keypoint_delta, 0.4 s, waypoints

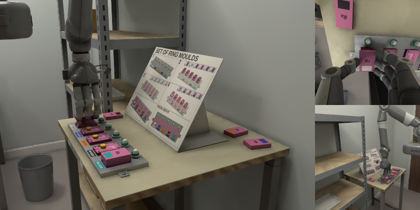R -254 314 978, 1 100 -3, 46 -3 -89, 40, tips 0 -33 175, 30 30 178, 0 30 178, -30 30 178. Base. Camera 376, 0 28 96, 100 0 0

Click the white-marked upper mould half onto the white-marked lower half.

R501513499507500487493501514t500525492i500485496m500485496r500485496 B500500500
